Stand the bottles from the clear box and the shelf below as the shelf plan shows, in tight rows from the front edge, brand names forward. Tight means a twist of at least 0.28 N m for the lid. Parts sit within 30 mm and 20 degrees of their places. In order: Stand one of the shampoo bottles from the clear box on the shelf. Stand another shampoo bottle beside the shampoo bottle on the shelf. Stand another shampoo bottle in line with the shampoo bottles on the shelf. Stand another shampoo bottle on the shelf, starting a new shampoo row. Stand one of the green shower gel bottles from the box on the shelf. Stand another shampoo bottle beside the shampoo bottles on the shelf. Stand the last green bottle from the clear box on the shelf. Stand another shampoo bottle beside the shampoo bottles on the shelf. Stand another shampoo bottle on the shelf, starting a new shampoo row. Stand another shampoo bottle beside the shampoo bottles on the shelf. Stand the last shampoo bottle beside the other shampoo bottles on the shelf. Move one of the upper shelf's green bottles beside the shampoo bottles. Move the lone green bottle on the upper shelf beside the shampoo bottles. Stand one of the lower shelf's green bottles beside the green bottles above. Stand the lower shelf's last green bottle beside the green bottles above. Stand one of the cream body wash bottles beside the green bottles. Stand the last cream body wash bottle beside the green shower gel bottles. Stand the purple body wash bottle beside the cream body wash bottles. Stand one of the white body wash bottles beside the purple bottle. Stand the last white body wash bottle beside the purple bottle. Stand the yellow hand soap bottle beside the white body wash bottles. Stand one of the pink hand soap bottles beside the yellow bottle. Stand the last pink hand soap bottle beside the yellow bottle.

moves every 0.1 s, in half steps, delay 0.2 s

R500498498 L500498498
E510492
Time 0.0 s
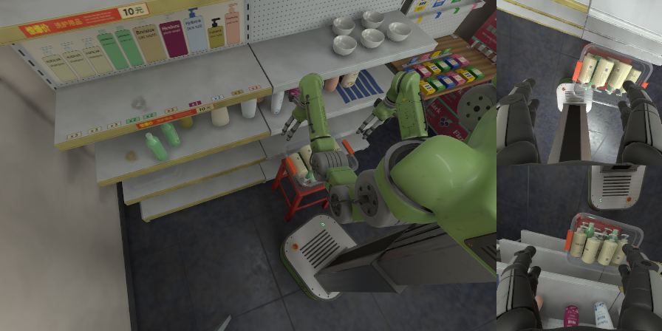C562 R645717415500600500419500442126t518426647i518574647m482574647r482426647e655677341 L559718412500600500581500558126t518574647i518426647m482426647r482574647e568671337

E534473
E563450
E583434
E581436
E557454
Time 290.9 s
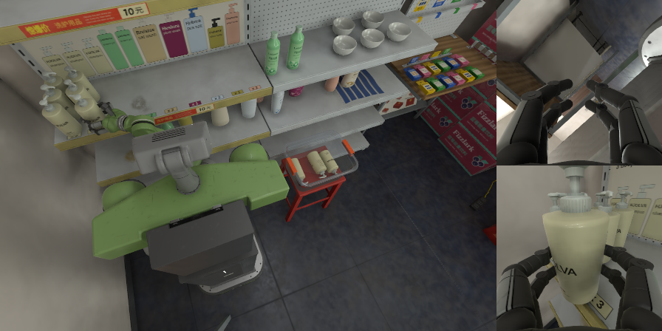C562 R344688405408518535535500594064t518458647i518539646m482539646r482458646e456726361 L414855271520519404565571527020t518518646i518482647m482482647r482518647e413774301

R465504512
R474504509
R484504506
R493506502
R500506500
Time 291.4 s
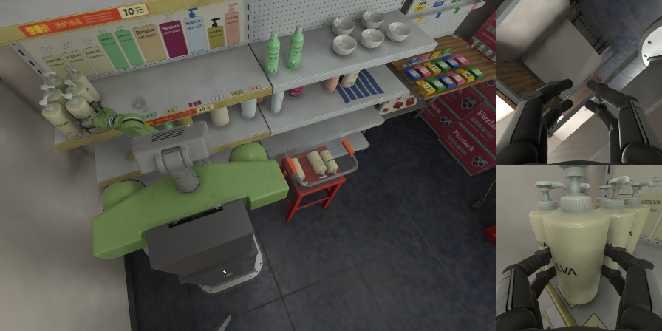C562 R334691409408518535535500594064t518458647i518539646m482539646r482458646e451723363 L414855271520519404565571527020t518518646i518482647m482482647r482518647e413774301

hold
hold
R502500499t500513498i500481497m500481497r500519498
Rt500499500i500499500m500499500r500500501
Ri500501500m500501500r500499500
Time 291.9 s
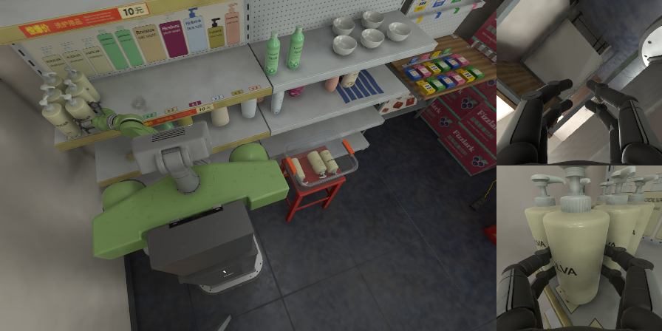C562 R333692409408517535535500594064t518458647i518539646m482539646r482458646e450724363 L414855271520519404565571527020t518518646i518482647m482482647r482518647e413774301

R505500497t500499500i500501500m500501500r500499500
Rt500499500i500501500m500501500r500499500
Rt500498500i500502500m500502500r500498500
Rt500497500i500504500m500504500r500497500
Ri500503500m500503500
Rt500499500i500504500m500503500r500499500
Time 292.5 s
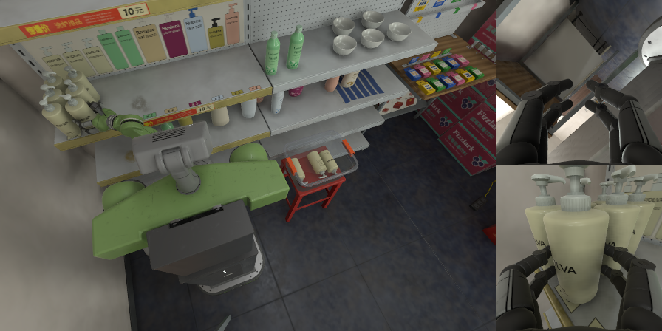C562 R333692409408517535535500594074t518453647i518543647m482544647r482453646e451724363 L414855271520519404565571527020t518518646i518482647m482482647r482518647e413774301

Rr500501500
R512498495t500501500r500501500
R528496490
R547494483
R564492475
R579490473502500499500
R595488474507500496500
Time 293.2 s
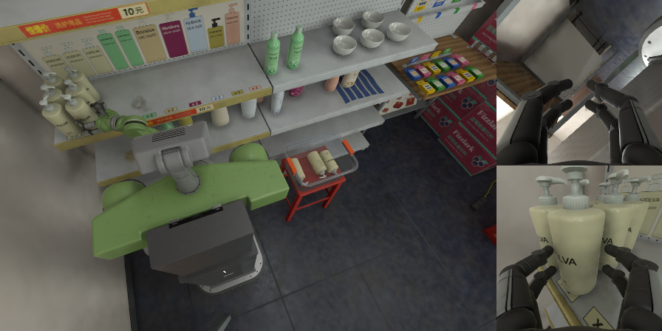C562 R340692407408517535535500594077t518454647i518546647m482546647r482454646e456728361 L414855271520519404565571527020t518518646i518482647m482482647r482518647e413774301

R597484491519504491500
R585480523537508482500
R572476551549510475500
R567476564555512470500
R570474567555514469500
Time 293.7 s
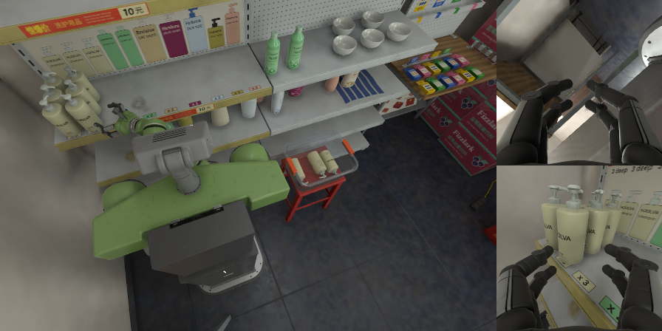C562 R362688407411518541538479590077t518454647i518546647m482546647r482454646e467732359 L414855271520519404565571527020t518518646i518482647m482482647r482518647e413774301

R574472566553514468500
R581470566551514467500
R586470568550516465500
R593470567549518462500
R599470567547518460500
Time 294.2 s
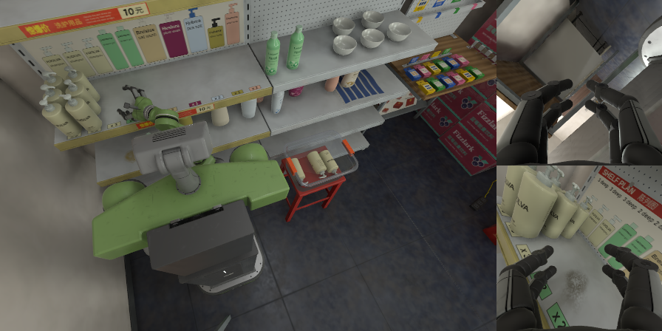C562 R381681425422517560533430563077t518454647i518546647m482546647r482454646e471731363 L414855271520519404565571527020t518518646i518482647m482482647r482518647e413774301

R604470564544518457500
R608472564542518456500
R615472562540520456500
R620476559537520453500
R624478554534522450500
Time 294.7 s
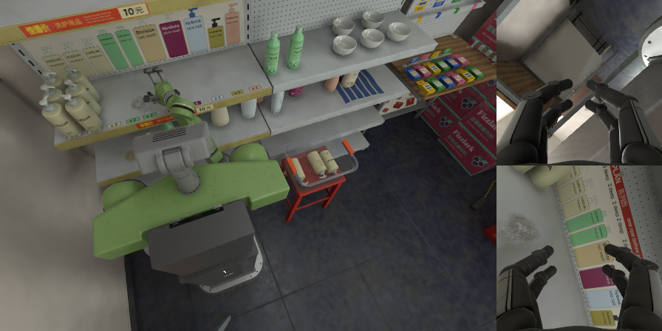C562 R408674443439515577507403525077t518454647i518546647m482546647r482454646e477730367 L414855271520519404565571527020t518518646i518482647m482482647r482518647e413774301

R625480550530522448500
R627484544526522449500
R630488541522522448500
R633492538518522447500
R632496533514522446500
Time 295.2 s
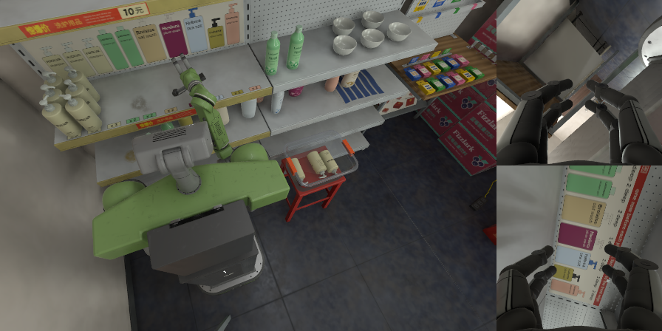C562 R441669457461515591465406500077t518454647i518546647m482546647r482454646e485729372 L414855271520519404565571527020t518518646i518482647m482482647r482518647e413774301

R633498529510522445500
R634502526506524445500
R606504517502520457500
R552502507
hold
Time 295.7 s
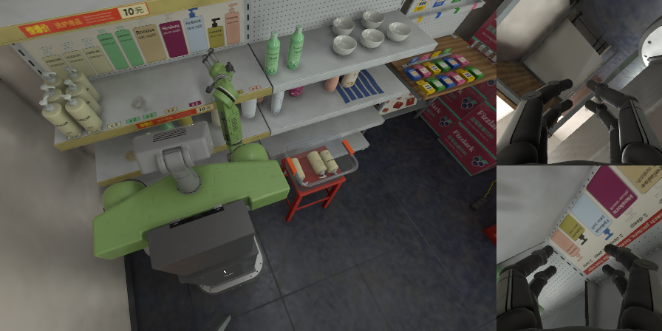C562 R477669465487518597425434502077t518454647i518546647m482546647r482454646e494729376 L414855271520519404565571527020t518518646i518482647m482482647r482518647e413774301

hold
hold
hold
hold
hold
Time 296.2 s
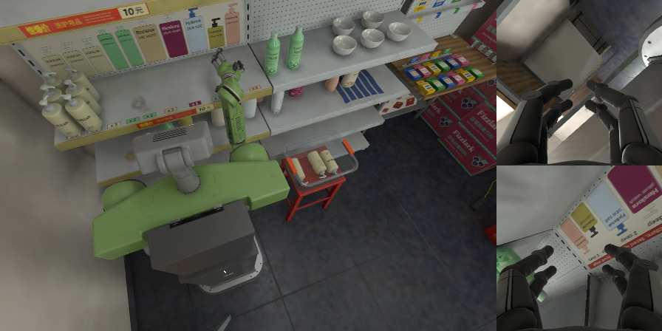C562 R480669466491519598422438504077t518454647i518546647m482546647r482454646e494729376 L414855271520519404565571527020t518518646i518482647m482482647r482518647e413774301

hold
R553506505496508478500t500501500i500498500m500498500r500502500
R608514509494516457500t500508500i500489500m500489500r500511500
R637518510491520447500t500502500i500498500m500498500r500502500
R638524506486520450500t500506499i500491499m500491499r500509499
R636526499481518451500t500498500i500503500m500503500r500497500
R633532494476518453500
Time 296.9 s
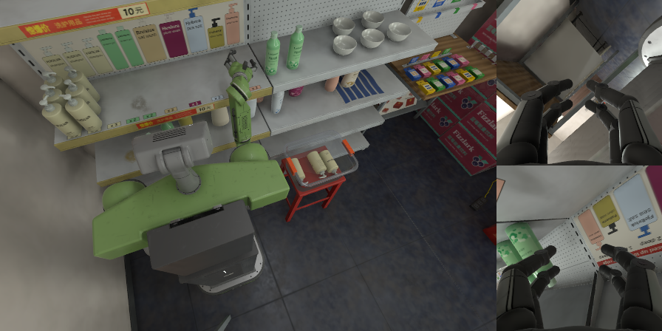C562 R502673468507524597408463516067t518458647i518541647m482540647r482459647e501728378 L414855271520519404565571527020t518518646i518482647m482482647r482518647e413774301

R633536490474518455500
R629540486471516458500
R629544482468514461500
R626548477465512464500m500501500
R621554472463510470500
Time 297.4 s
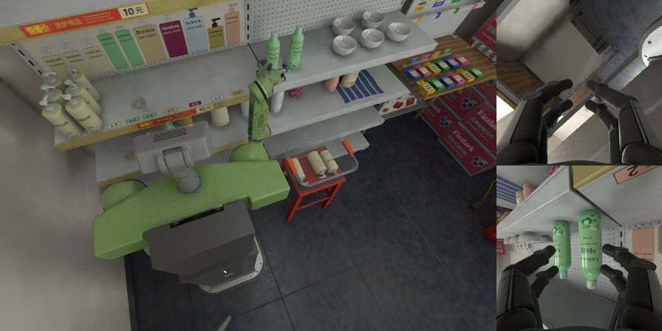C562 R537682466532537587406507532070t518457647i518543647m482542647r482457647e511728378 L414855271520519404565571527020t518518646i518482647m482482647r482518647e413774301

R619560467462508474500
R615564463461506476500
R610568460458504479500
R605574456459502484500
R600578451460500488500
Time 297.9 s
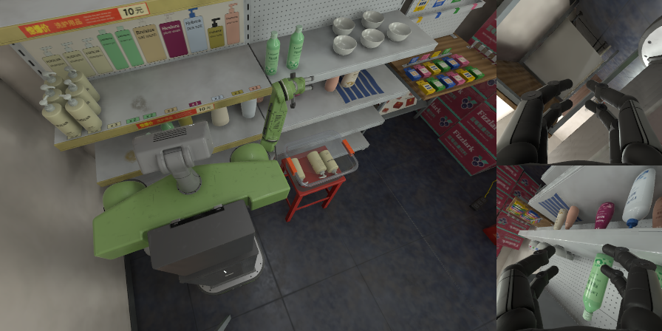C562 R569698457549554569414541529071t518457647i518543647m482543647r482457647e521729376 L414855271520519404565571527020t518518646i518482647m482482647r482518647e413774301

R593584448459498492500
R585588446459494496500
R577596444462492501500
R570602442463490506500
R560606441466488509500
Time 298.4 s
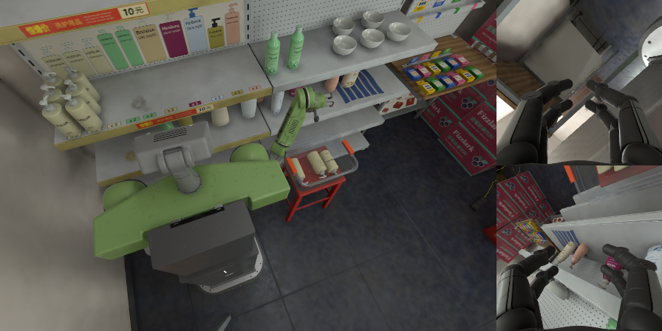C562 R594721444551572547417555507071t518457647i518543647m482543647r482457647e529732373 L414855271520519404565571527020t518518646i518482647m482482647r482518647e413774301

R549608440470488510500
R539614441473486515500
R530618442476484518500
R519622443482484520500
R508622446487486521500
